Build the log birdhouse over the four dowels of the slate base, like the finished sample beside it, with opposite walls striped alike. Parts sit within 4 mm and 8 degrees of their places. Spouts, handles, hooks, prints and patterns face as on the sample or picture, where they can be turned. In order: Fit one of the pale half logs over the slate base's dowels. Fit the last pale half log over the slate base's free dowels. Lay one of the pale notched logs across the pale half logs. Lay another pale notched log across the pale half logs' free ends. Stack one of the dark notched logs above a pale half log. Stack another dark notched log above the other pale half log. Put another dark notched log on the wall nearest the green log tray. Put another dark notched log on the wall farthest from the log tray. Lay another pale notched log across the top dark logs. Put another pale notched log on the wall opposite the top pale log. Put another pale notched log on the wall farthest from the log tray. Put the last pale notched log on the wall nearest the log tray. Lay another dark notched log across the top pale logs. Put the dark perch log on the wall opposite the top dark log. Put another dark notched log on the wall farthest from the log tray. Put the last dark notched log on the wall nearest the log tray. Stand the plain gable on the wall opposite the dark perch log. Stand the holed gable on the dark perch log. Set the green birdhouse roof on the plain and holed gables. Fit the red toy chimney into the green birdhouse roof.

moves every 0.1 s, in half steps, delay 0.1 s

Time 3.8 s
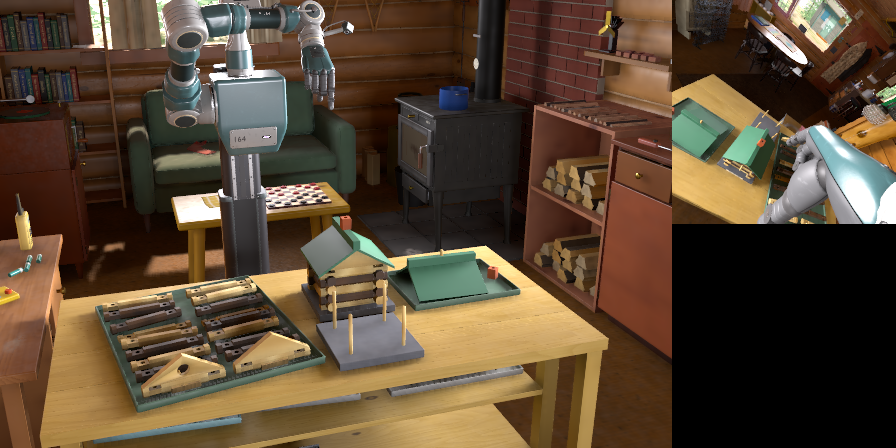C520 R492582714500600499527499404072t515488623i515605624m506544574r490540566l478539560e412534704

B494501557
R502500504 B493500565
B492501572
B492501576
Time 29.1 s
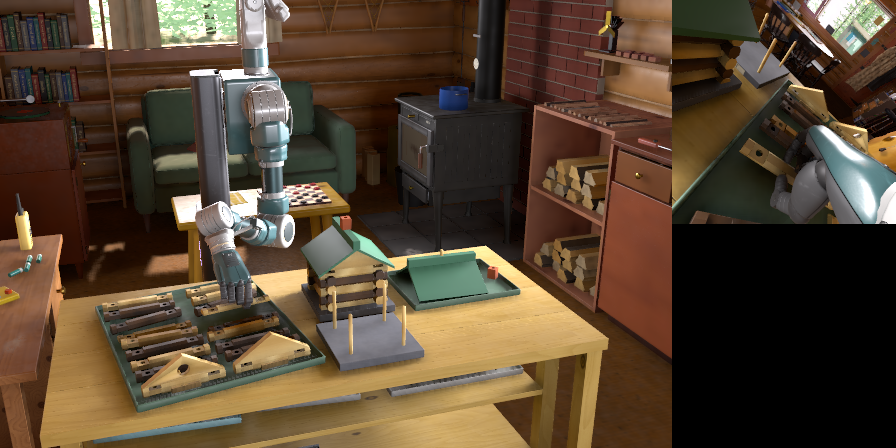C520 R441695649502600501548500412009t517530607i518563608m506545565r490541558l478541553e454678738

hold
hold
Re524498478
R501500503e563494458
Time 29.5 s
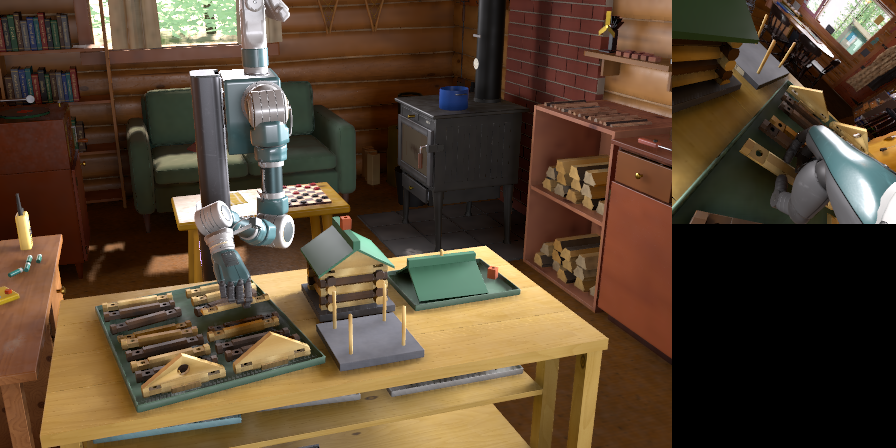C520 R441695649502600502548501412009t517530607i518563608m506544564r490542557l478541552e453678737

R502498501e590486442
R502500501499500502500e593478434
Re588470431
Re580462428
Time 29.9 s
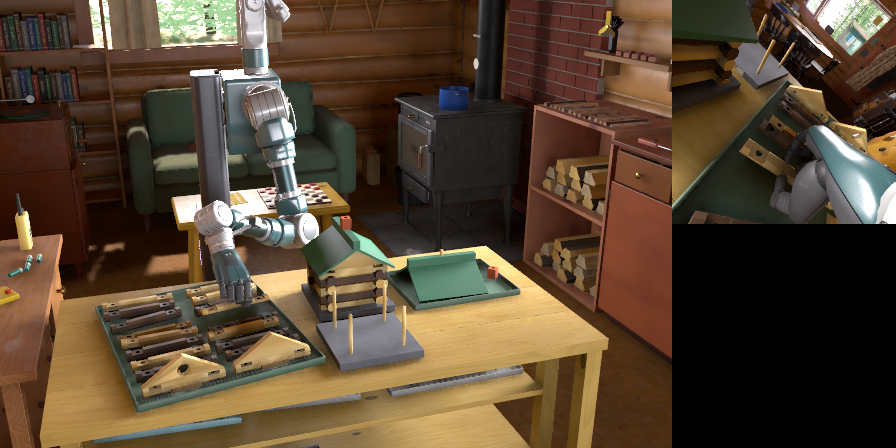C520 R441695649503600501548500412009t517530607i518563608m506544564r490542557l478541552e470675729

R499498502e574454426
Re566446424
R499500504e560442422
R499500504502500501500e547444431
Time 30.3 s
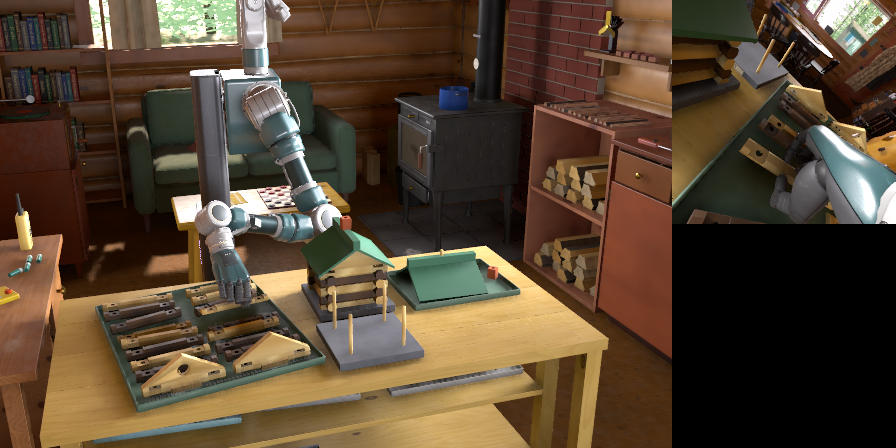C520 R441695649503600501548500412008t517530607i518563608m506544564r490542557l478541552e491663711

R501500503e522466455
hold
hold
hold
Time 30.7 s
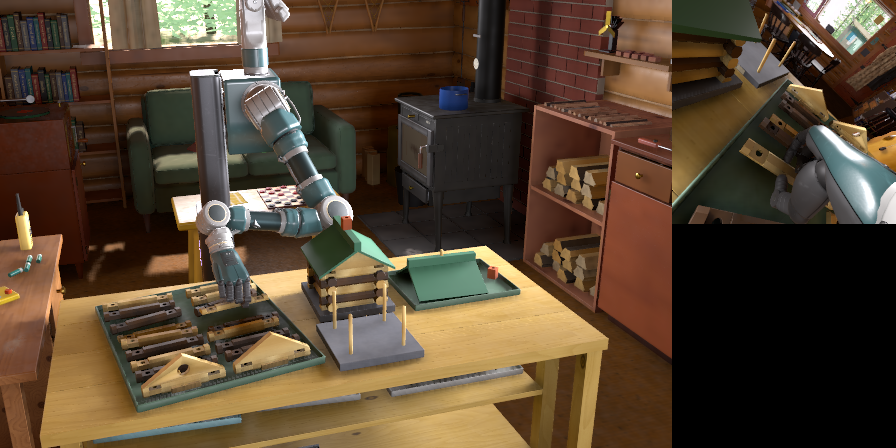C520 R441695649502600502548500412008t517530607i518563608m506544564r490542557l478541552e494659707

Re483514508
Re462536533
Re444552549
R501500503e432554556
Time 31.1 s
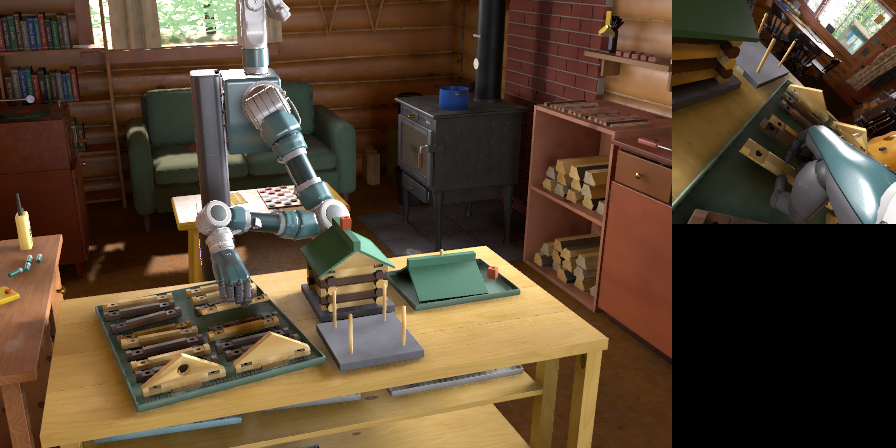C520 R441695648502600502548501412008t517530607i518563608m506544564r490542557l478541552e489665713

R502498504e428550556
Re424542551
Re426534545
R502500504498500499500
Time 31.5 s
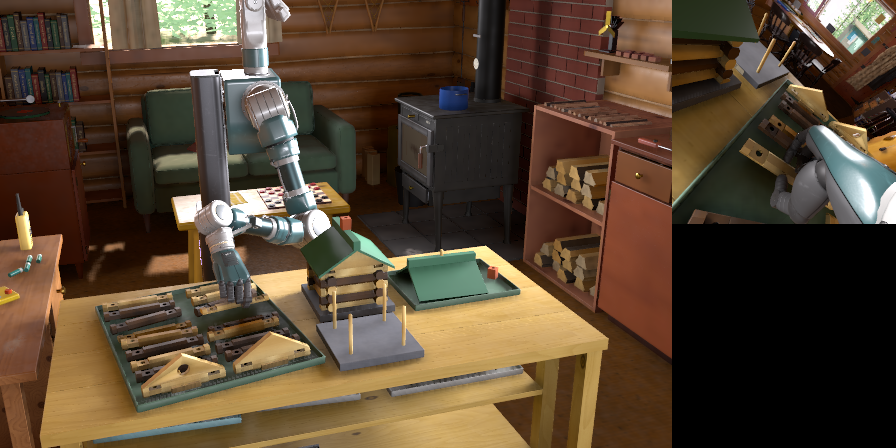C520 R441695648502600502548501412008t517530607i518563608m506544564r490542557l478541552e475673725

R502502504e478508505
hold
hold
hold
